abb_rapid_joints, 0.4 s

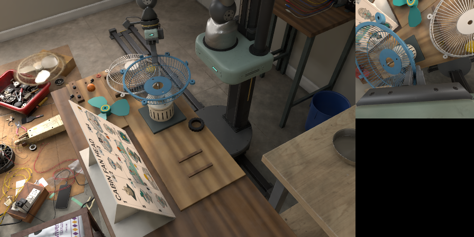R joints 4 3 8 130 31 42 2, 415 99 1032, 12 36 -93, -34 -86 -38, 7. Torso joints 530. Base. Camera 765 1011 1797, -28 -59 -76, -88 47 -4
MoveAbsJ [4.4,3.4,7.7,129.9,30.7,42.1,2.2], vmax, fine, tool0;
g_MoveTo 6.6;
Set_torso [530.3];
Set_base [0.0,0.0,0.0];

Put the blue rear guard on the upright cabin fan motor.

MoveAbsJ [4.8,7.4,8.1,132.6,34.9,36.3,-3.5], vmax, fine, tool0;
g_MoveTo 0.3;
